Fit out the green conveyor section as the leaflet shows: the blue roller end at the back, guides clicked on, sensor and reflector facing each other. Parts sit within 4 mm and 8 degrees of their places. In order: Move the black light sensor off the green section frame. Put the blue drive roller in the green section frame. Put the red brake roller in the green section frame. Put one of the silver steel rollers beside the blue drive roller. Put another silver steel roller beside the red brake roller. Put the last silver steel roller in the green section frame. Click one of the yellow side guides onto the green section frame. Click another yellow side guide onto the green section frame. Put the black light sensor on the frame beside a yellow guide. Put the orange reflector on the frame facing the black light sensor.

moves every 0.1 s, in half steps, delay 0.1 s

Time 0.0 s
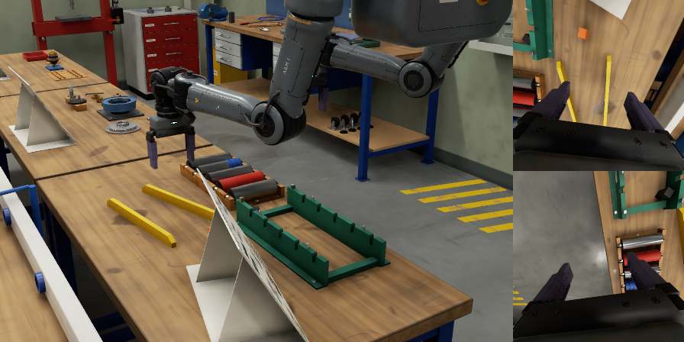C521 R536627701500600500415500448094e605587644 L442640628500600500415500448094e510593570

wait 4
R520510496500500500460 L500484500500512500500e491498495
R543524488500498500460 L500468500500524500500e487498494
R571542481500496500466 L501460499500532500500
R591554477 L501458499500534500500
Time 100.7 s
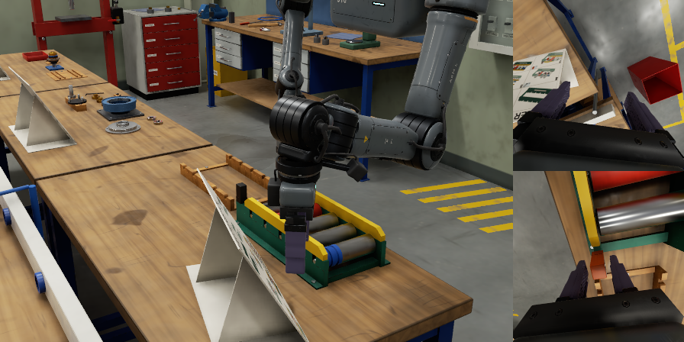C521 R524670673500600500415500448040e528547733 L515618463500600500487500401094e574592526

R496454502500500500540
R484452512500500500540
R473462524500500500540
R466464528500500500540e461448507
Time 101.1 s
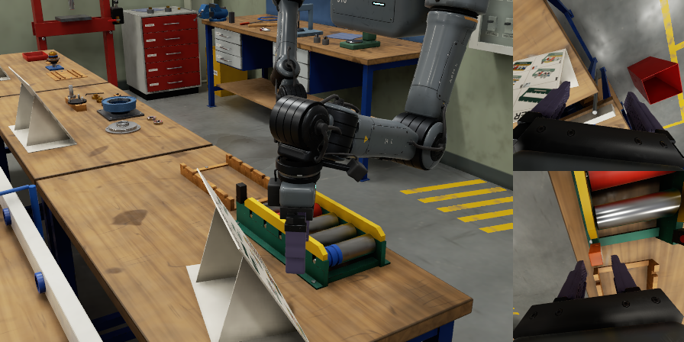C521 R521661676500600500415500448058e519537735 L515618463500600500487500401094e574592526

R466468526500500500536e495458512
R477482519e515476511
R485494516e516490506
R485498513e510494504
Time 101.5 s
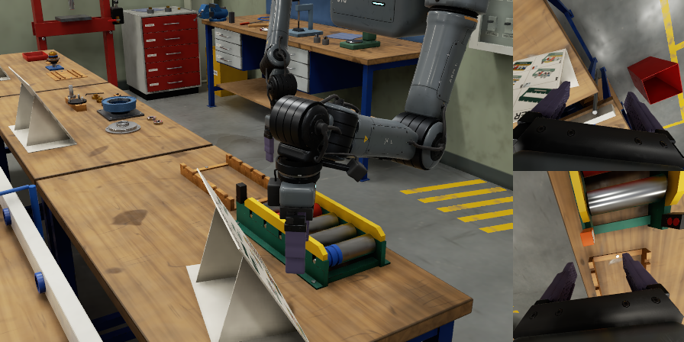C521 R515656681500600500415500448088e520531737 L515618463500600500487500401094e574592526

R486500512e506496503
R486500509e503496503
R483502504499500501500e544514505
R480502501e616546503
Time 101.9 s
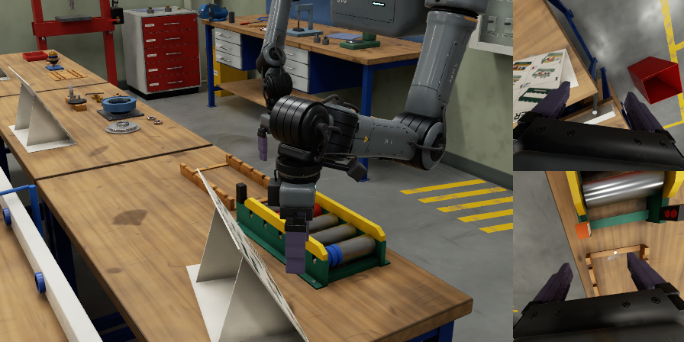C521 R511656682499600499415499448094e524532737 L515618463500600500487500401094e574592526

R489498512e665564488
R492496520503500500500e628552479
R491498519e557526485
R482500514e515512492
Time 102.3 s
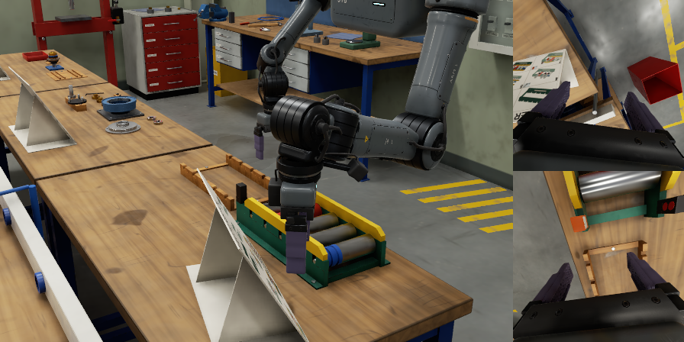C521 R509655686500600500415500448094e549542735 L515618463500600500487500401094e574592526

R484500512e506508497
R488500510e506506497
R485498513e506506497
R473498521e507514493
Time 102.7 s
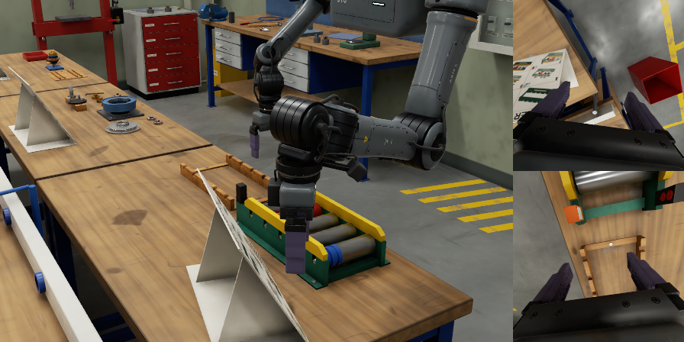C521 R506655688499600500415500448094e551543734 L515618463500600500487500401094e574592526

R469500526e508520491
R480500517e507514493
hold
hold
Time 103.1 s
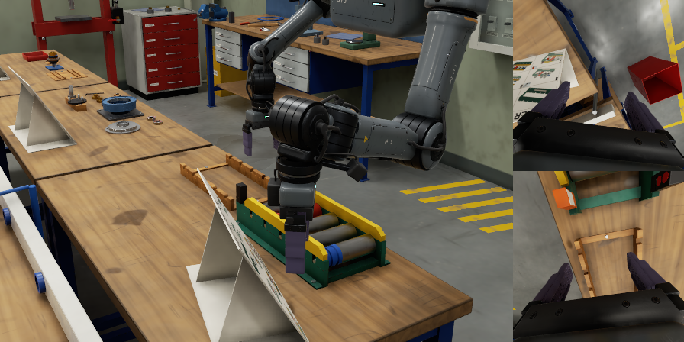C521 R501655692499600500415500448094e552546733 L515618463500600500487500401094e574592526

hold
hold
hold
hold
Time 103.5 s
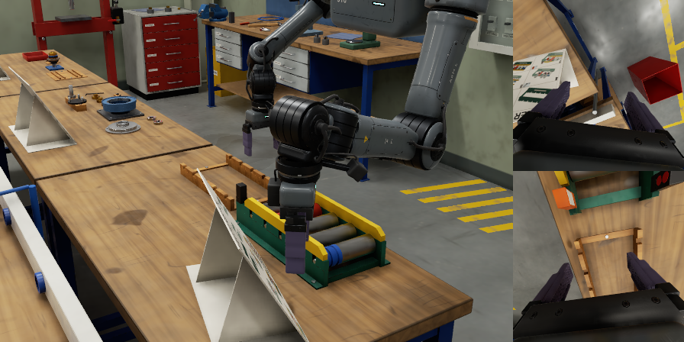C521 R501655692499600500415500448094e552546733 L515618463500600500487500401094e574592526

hold
hold
hold
hold
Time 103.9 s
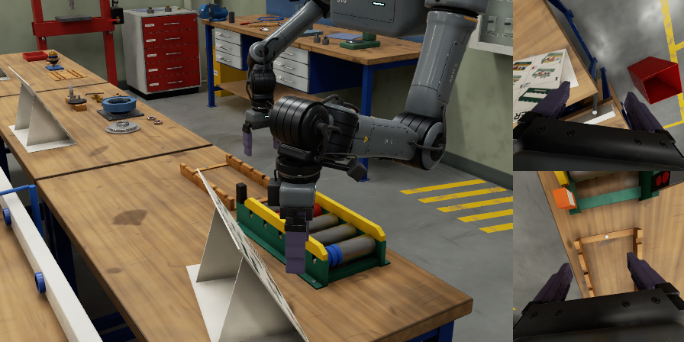C521 R501655692499600500415500448094e552546733 L515618463500600500487500401094e574592526

done
